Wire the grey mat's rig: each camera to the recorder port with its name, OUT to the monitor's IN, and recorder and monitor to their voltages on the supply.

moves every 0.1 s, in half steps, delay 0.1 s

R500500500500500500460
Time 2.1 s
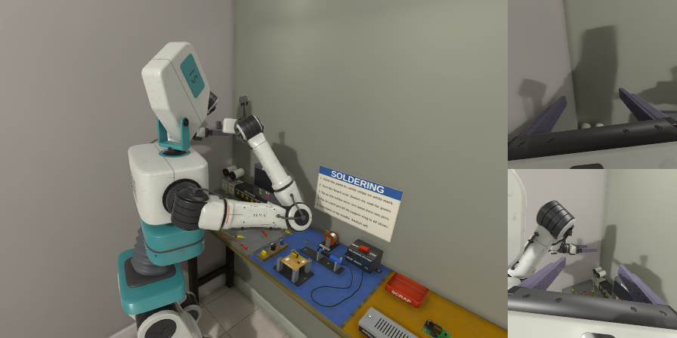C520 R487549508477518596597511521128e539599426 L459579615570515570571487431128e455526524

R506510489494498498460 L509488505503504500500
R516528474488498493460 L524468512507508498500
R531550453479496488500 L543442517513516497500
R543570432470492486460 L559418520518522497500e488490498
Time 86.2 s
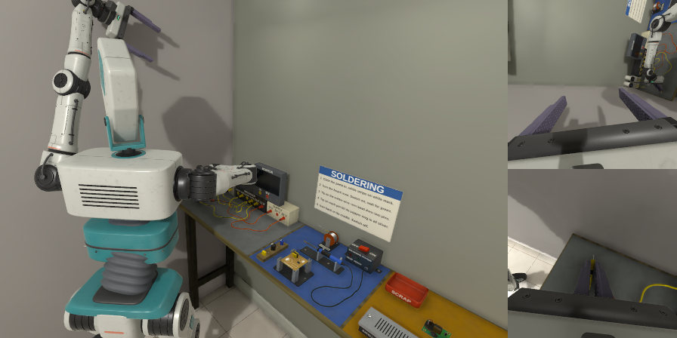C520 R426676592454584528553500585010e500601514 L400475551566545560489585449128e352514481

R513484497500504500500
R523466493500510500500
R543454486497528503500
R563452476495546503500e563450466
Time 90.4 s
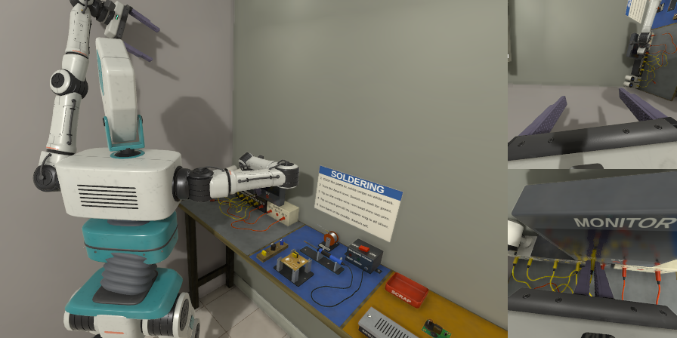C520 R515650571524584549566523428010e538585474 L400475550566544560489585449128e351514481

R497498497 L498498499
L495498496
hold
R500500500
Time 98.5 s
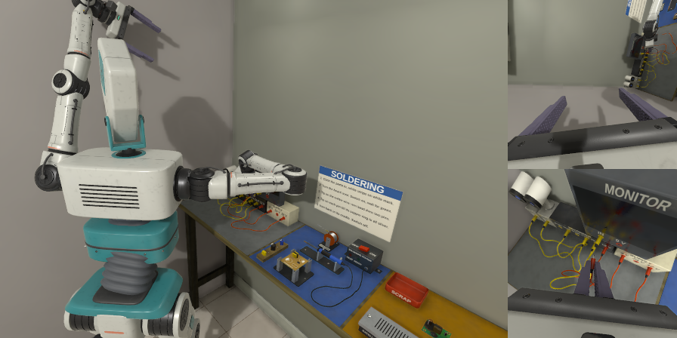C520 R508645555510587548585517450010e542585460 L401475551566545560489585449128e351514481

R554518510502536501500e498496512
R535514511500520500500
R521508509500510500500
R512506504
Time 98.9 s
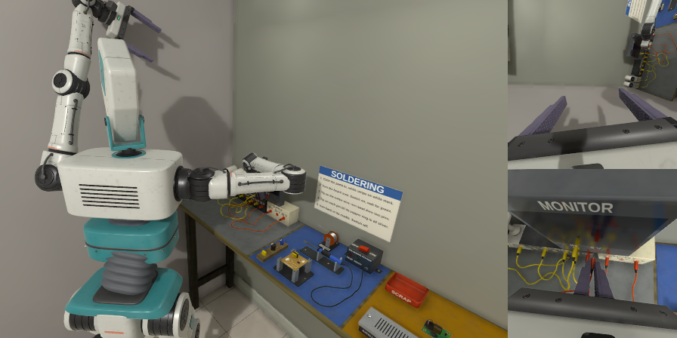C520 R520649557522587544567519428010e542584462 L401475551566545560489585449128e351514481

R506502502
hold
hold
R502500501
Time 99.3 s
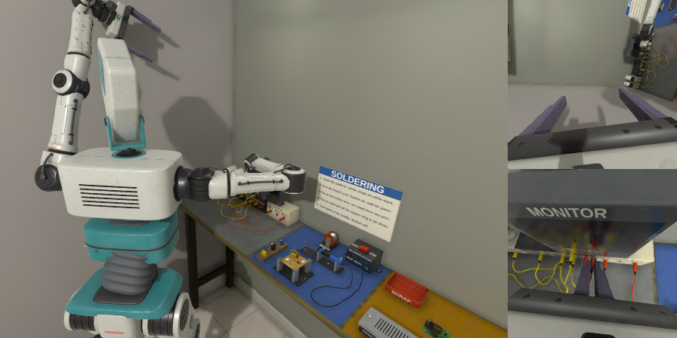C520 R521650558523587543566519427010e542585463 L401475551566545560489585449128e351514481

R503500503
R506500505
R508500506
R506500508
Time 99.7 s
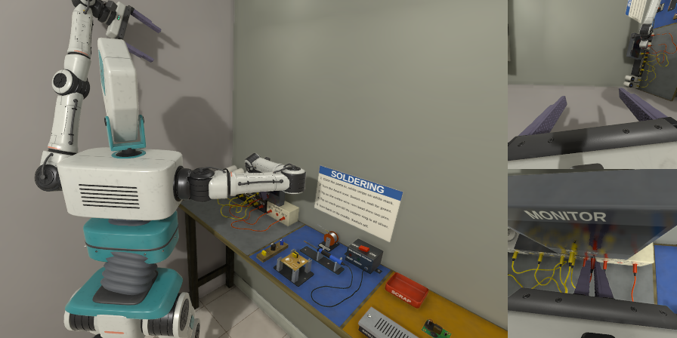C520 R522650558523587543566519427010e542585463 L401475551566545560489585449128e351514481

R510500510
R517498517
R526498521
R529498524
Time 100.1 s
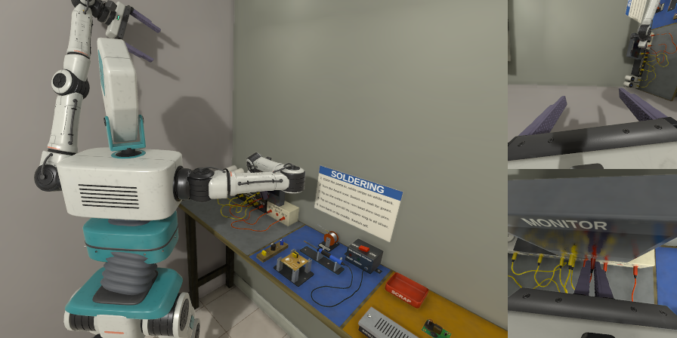C520 R524650560522588542566519427010e541585464 L400475551566545560489585449128e351514481

R531498525505502497500
R534498528
R531498525
R517498511
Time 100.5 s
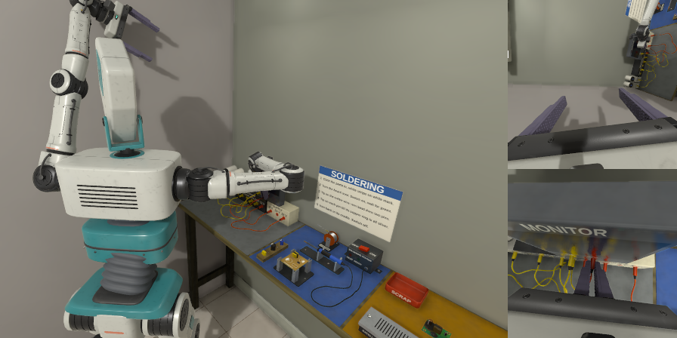C520 R524650560520589541567518428010e541585465 L399474550566544560489586449128e351514481

R503498500
R498498496
hold
hold
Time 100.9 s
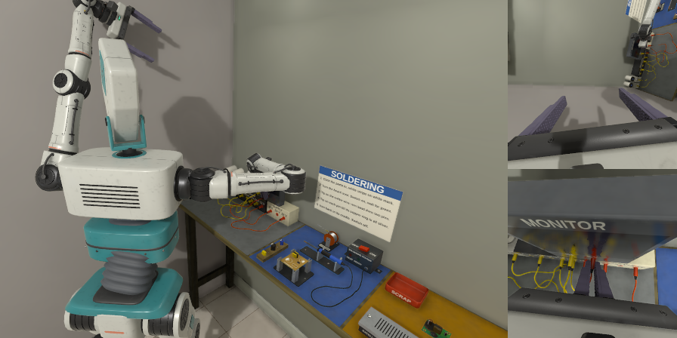C520 R524650560523587544566519428010e542585463 L401475551566545560489585449128e351514481

hold
R500500500500500500500
hold
hold
hold
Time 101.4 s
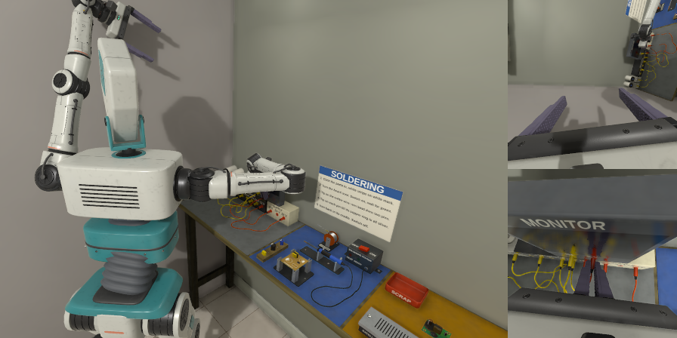C520 R524650560522587544566519428010e542585463 L400475551566545560489585449128e351514481

R500500497500500500514
hold
hold
hold
hold
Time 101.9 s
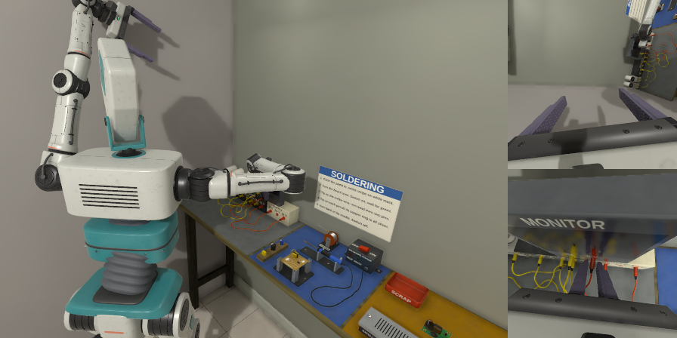C520 R524650560522587544566519428024e542585463 L401475551566545560489585449128e351514481

hold
R499498502500500500516
R497482495
R493464487
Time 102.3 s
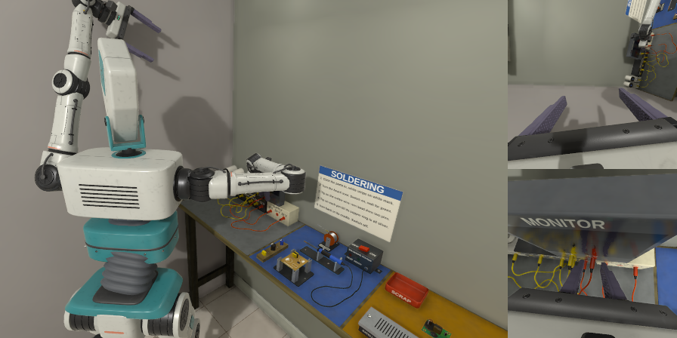C520 R524650560523587544566519428040e542585463 L401475551566545560489585449128e351514481

R474450469
R455446451
R445454445
R446468446
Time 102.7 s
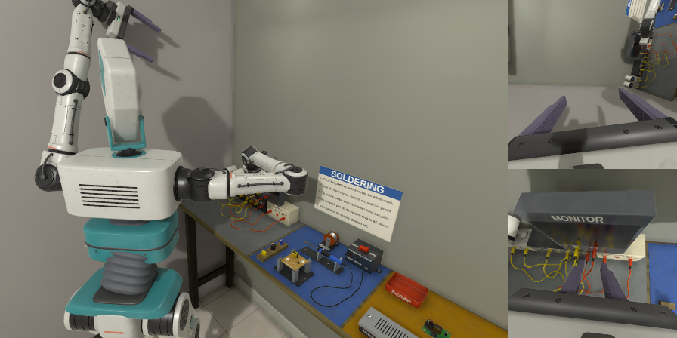C520 R517639552523587544566520428040e542584459 L401475551566545560489585449128e351514481

R457480457
R472488472
R486496486
R495500496
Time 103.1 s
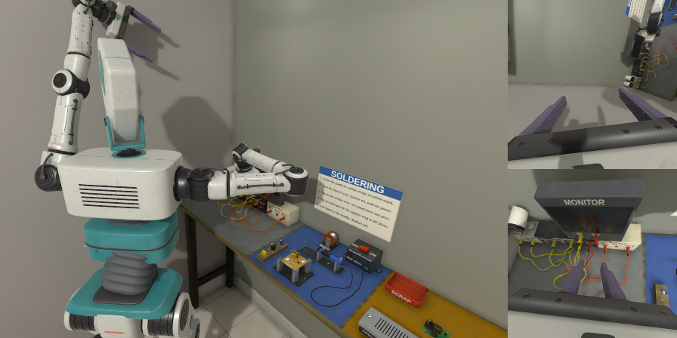C520 R509635543523587544566520428040e543583457 L400475551566545560489585449128e351514481

hold
hold
hold
hold
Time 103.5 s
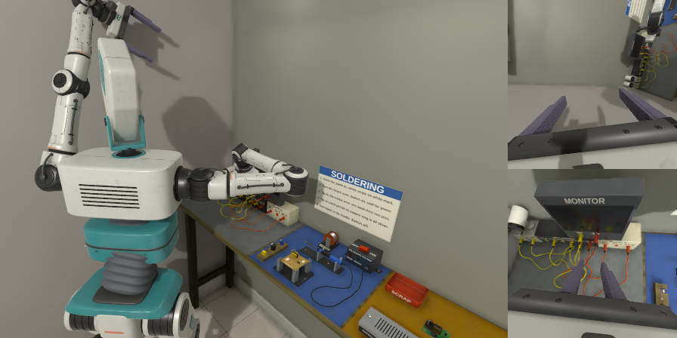C520 R508635543523587544566519428040e543583457 L400475551566545560489585449128e351514481

hold
hold
hold
hold
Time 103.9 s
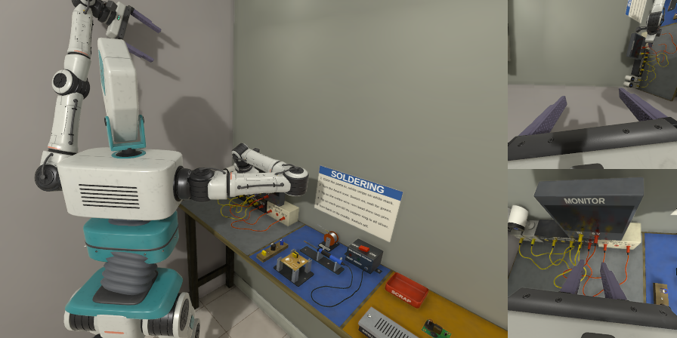C520 R508635543522587544566519428040e543583457 L401475551566545560489585449128e351514481

done
